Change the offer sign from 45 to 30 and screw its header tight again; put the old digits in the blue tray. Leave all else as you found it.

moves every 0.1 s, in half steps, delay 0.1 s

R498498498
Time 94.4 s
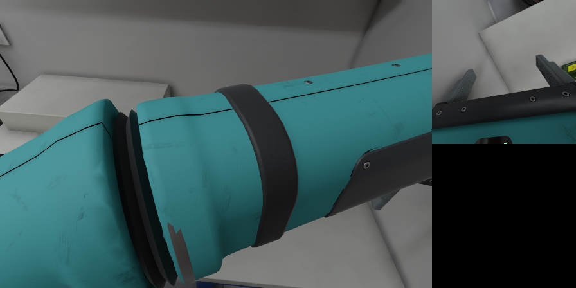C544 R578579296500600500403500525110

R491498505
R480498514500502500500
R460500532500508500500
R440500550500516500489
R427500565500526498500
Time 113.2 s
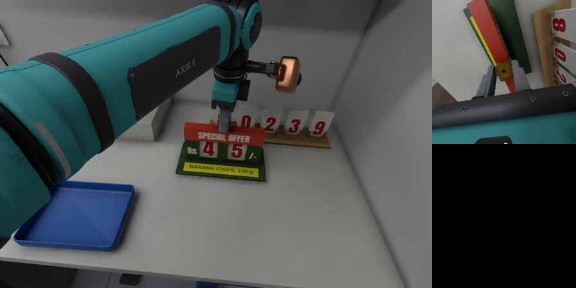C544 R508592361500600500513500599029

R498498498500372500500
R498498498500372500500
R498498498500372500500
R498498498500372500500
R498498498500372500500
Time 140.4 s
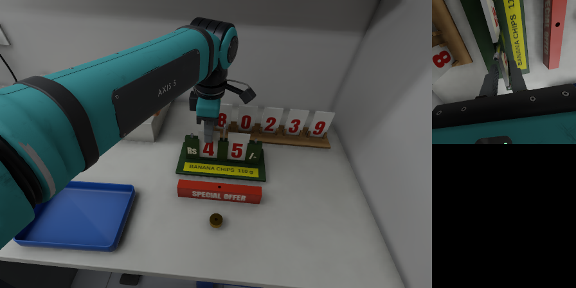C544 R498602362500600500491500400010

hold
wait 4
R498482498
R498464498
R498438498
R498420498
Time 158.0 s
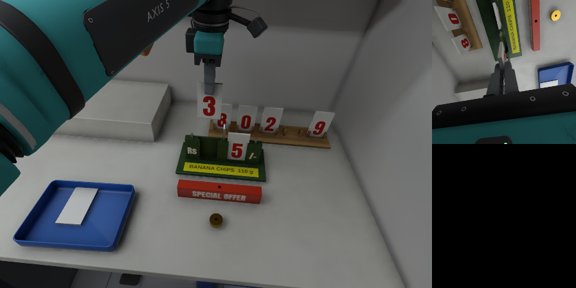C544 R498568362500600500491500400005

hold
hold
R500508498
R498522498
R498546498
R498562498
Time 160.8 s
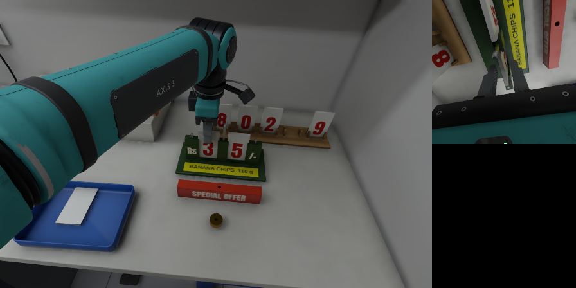C544 R498602362500600500491500400026

R502440498
R510424499
R530424497
R555438494
R577466492
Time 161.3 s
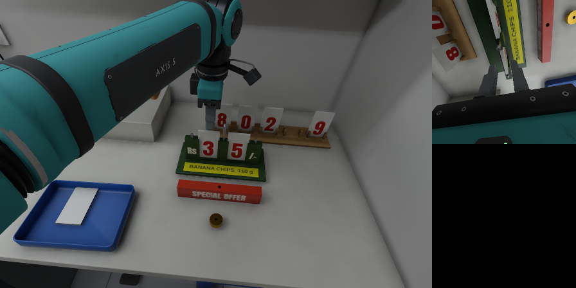C544 R500589362500600500491500400026

R585492491
R571512492
R547518493
R523514496
hold
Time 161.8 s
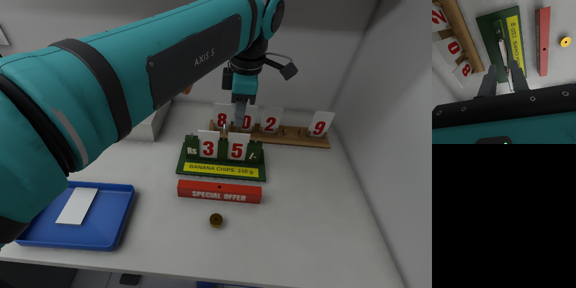C544 R516587361499600500491500400026

hold
hold
R498506498
R498518498
R498538498
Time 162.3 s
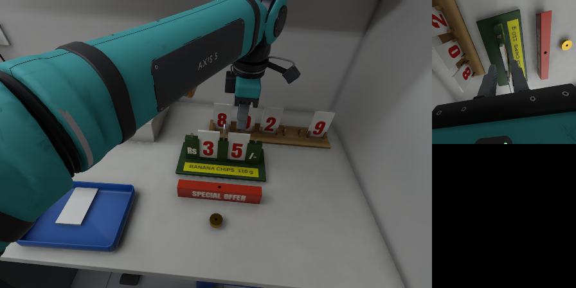C544 R517589360500600500491500400026

R498550498
R498552498
R498544498
R498530498
R498520498
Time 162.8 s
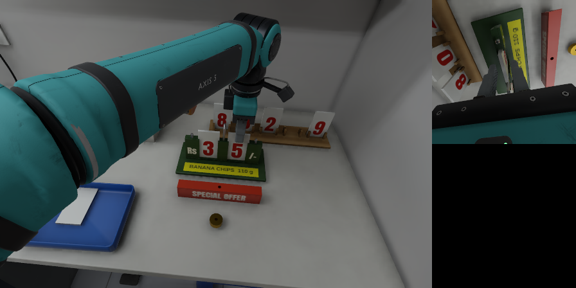C544 R517600360500600500491500400026

hold
hold
hold
R498498500500500500474
hold
hold
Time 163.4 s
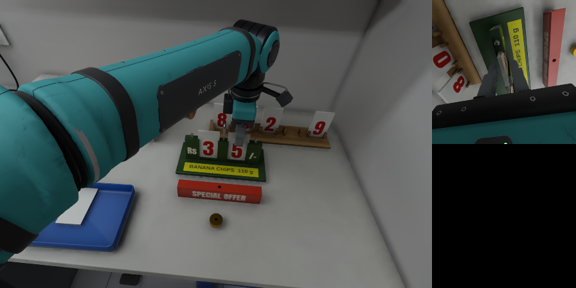C544 R517602360500600500491500400026

hold
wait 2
R498482498
R498462498
R498432498
R500410498
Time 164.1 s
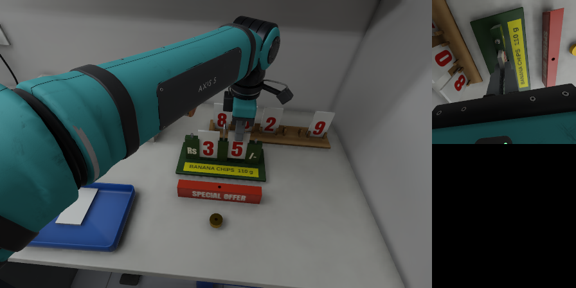C544 R517599360500600500491500400005

R500398498
R498396498
R496398498
R492402495502500498500
R475418487508500497500
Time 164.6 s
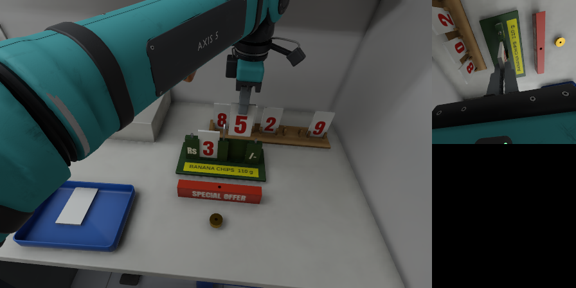C544 R517577360500600500491500400005

R452440477515500496500
R424468462525498493500
R405494452531498489500
R393514444537498488500
R391528446537498488500
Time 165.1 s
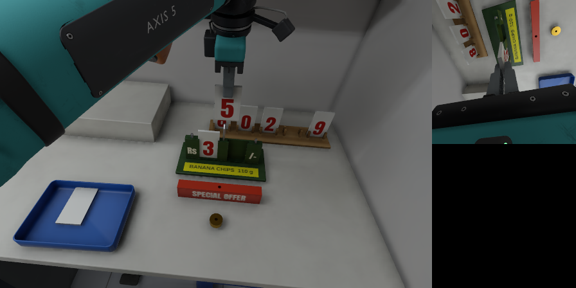C544 R505566355505599514492514401005

R393538448539498488500
R395542449539498490500
R395546447539498492500
R395548447535498494500
R395554447526496501500
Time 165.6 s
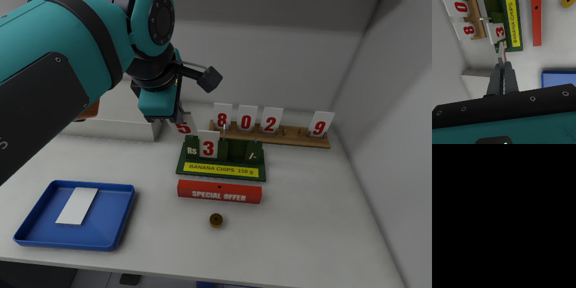C544 R480574343514589543496543410005

R395558445517494508500
R393562444508494515500
R397562447502492518500
R410554454504494515500
R427546464507494509500
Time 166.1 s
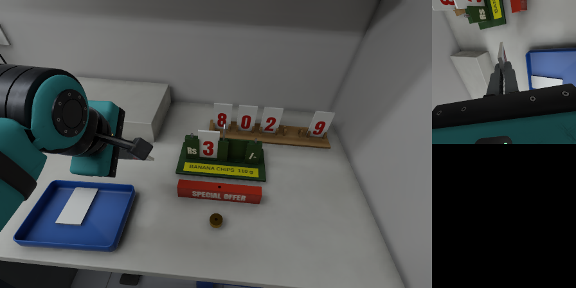C544 R456587330509583555496555417005

R439540469512496503500
R448536476512498503500
R458532479510498503500
R473522489
R484512496
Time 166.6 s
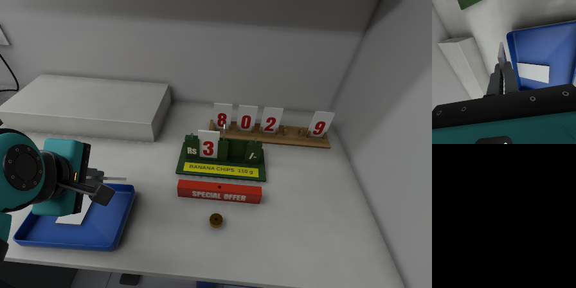C544 R443597323504579561495561421005

hold
R498500502
hold
hold
R500506500
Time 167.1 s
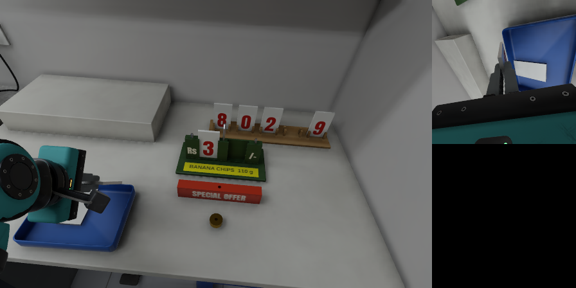C544 R441598322503579562496562421005

R500516500
R500532500
R500546502
R500546502
R500536502500500500517
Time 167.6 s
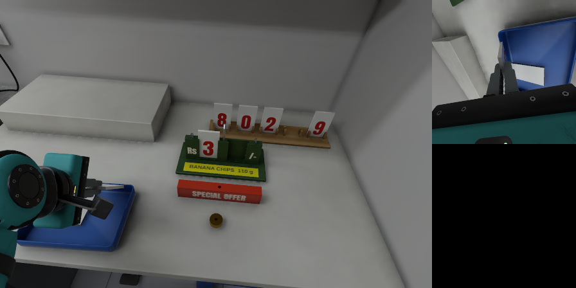C544 R441603322503579562496562421005

R500520500
hold
hold
hold
R499504494
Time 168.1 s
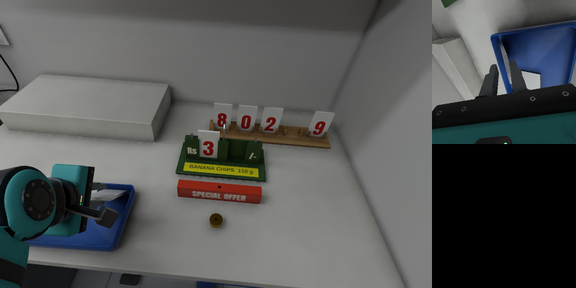C544 R441608322503579562496562422022

R498510482
R497524470
R498536462
R498544466
R497542474
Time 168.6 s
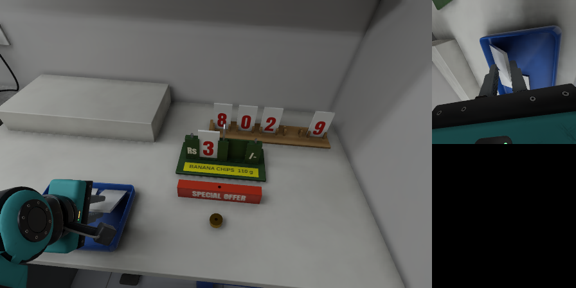C544 R441613316504579562496562422022

R498532484
R497522492
R498510498
hold
hold
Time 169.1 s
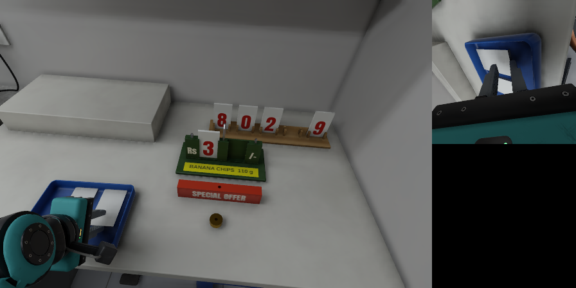C544 R441619313503579562496562422022

hold
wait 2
R500500504
hold
R498500504
hold
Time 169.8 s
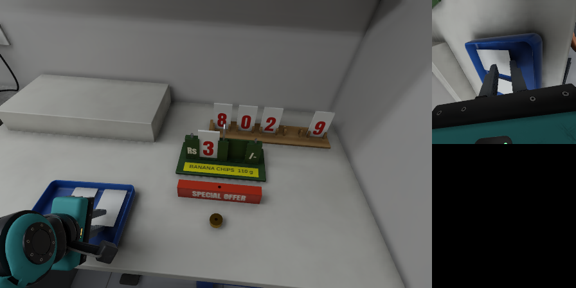C544 R441619313503579562496562422022

hold
R500500502
R498496500
R499482492
R499466486
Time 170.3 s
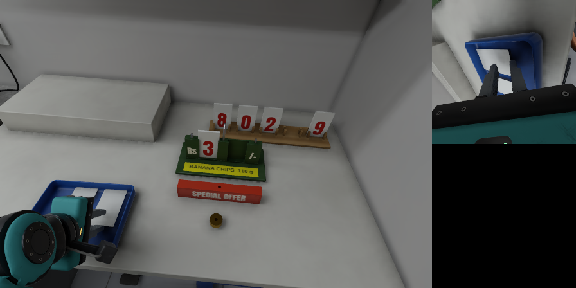C544 R441619313503579562496562421022

R502448482
R507444487496500500500
R516452502494500499500
R522466516492500499500
R526472525492502499500
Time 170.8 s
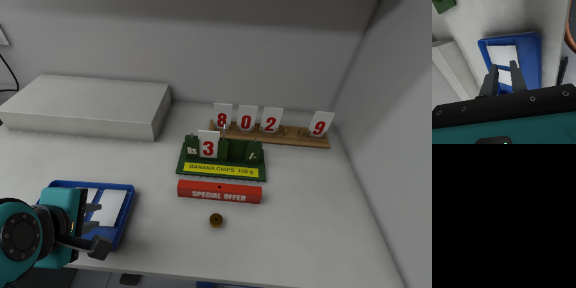C544 R443608311503580560496560420022

R529472527492502497500
R538468536492502495500
R551466548490502495500
R562462561491504493500
R573458572495506489500
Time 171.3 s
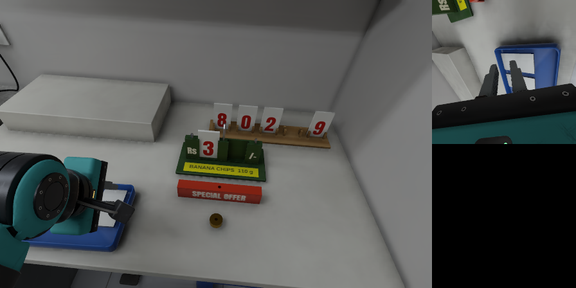C544 R452601318505584554496555416022

R582458581499506486500
R587458588501506486500
R587460590501506486503
R587462592501506486500
R587466592501504488500
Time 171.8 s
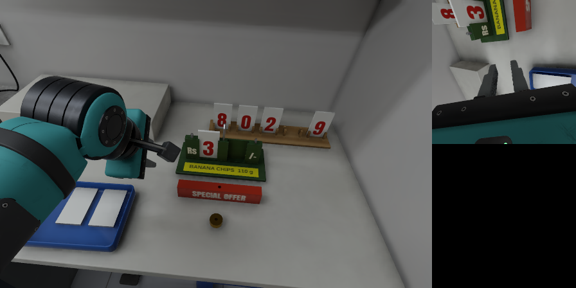C544 R470592337515583553498554416025

R587470592499504492500
R587476590492504497500
R585480588482502502500
R585486588473502507500
R583490585469502511500
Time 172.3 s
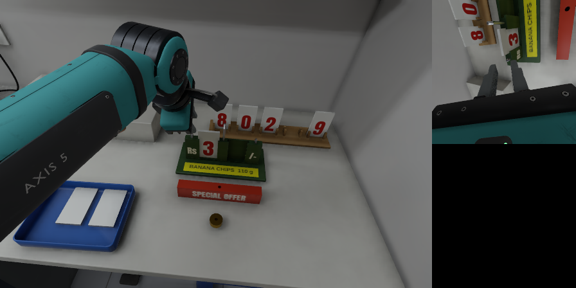C544 R490586358518587547498548412025

R583494585466502513500
R582498583466502513500
R582506583466502513500
R582514581466502513500
R580522581466500514500
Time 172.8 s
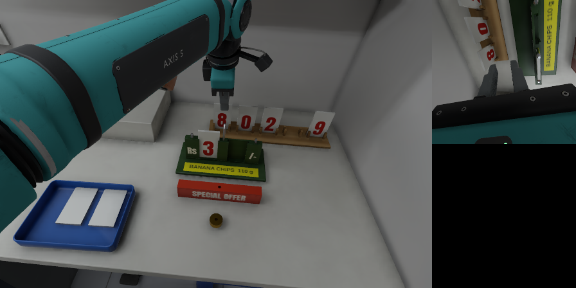C544 R510586378508597521493522403025

R574532576468500513500
R567538568473500511500
R551536550
R533526532492500501500
R513512513
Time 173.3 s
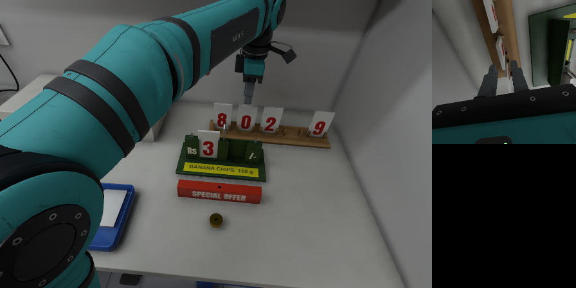C544 R525594394499600501492501400025

R504504504
hold
hold
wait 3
R496496496
R496494496
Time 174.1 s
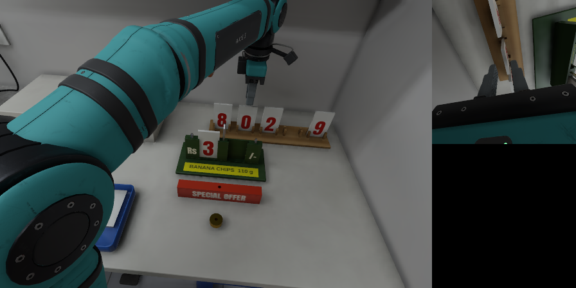C544 R527595395500600500492500400025

hold
R498496498
hold
hold
R498508498
R498520496
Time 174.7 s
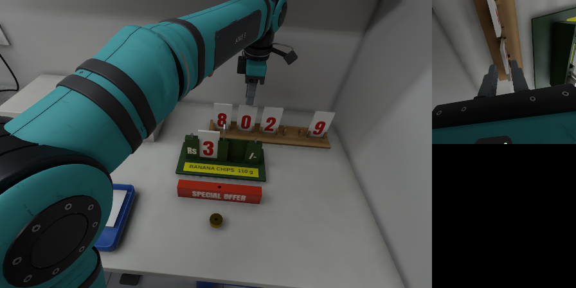C544 R526595395500600500492500400025

R498536496
R498542496
R498536498
R498524498
R498510498
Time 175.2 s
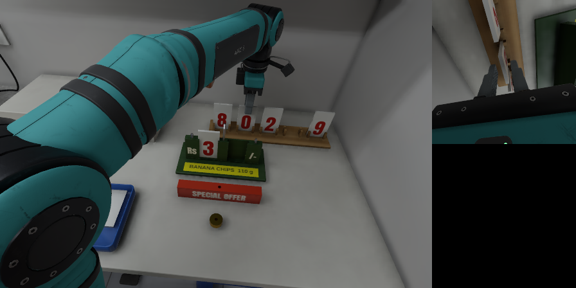C544 R526603395500600500492500400025

hold
hold
R498498498500500500475
hold
hold
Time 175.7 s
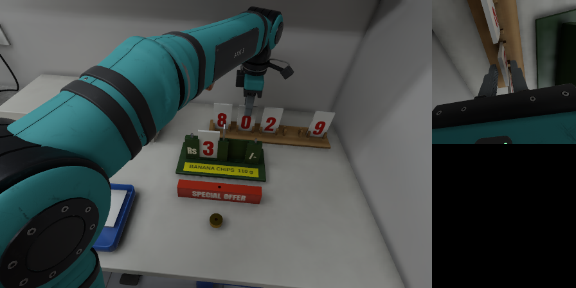C544 R527604394500600500492500400013

hold
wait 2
R498482498
R498464498
R498442496502500498500
R497432494504500496500
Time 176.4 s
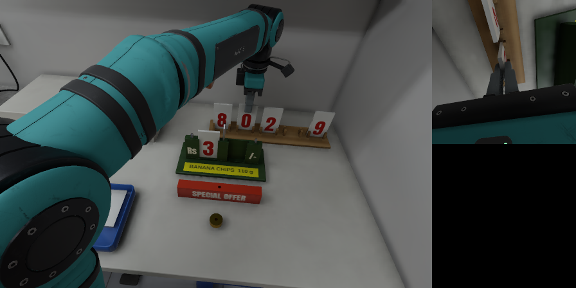C544 R526602394500600500492500400005

R494432481515500492500
R491438471526500485500
R490446461532500479500
R489448457535500478500
R489450457534500480500
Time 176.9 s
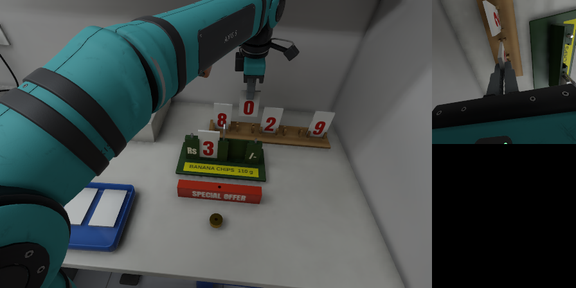C544 R525588390508599513492514401005

R489452453532500481500
R485454448517500492500
R482458442498500502500
R480460440479500512500
R479462435468500519500
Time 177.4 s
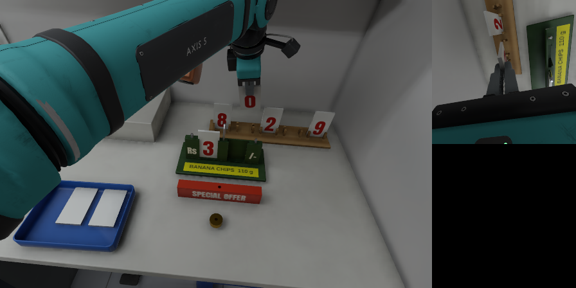C544 R523577379518593531495532405005

R477464431461500522500
R477466431461502524500
R480472440468502519500
R483480452476500514500
R489488471
